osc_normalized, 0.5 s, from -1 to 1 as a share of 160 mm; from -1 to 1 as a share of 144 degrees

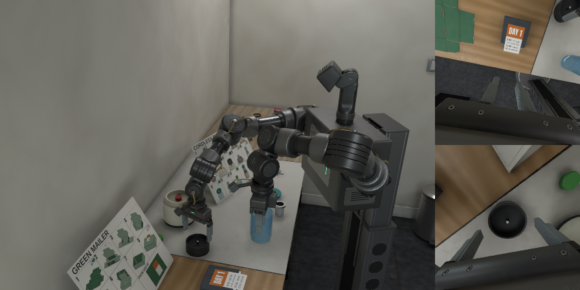R 601 -8 82, 0 0 -100, 68 -73 0, 110. L 441 311 321, 0 0 -100, -44 -90 0, 34. Base. Camera 748 1369 1092, -15 -90 -42, -99 16 0

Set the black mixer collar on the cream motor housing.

[0.000, -0.006, -0.230, -0.001, -0.001, 0.004, -0.99, 0.000, 0.000, 0.000, 0.000, 0.000, 0.000, 0.37, 0.000, 0.000, 0.000]
